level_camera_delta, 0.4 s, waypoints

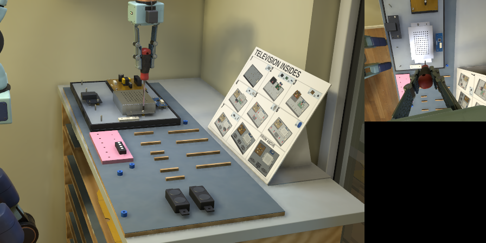R -98 430 1673, 0 100 0, 87 0 49, 30. Base. Camera 644, 1 35 94, 100 -4 0

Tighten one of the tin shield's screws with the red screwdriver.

R499504500500536500486 B500500500
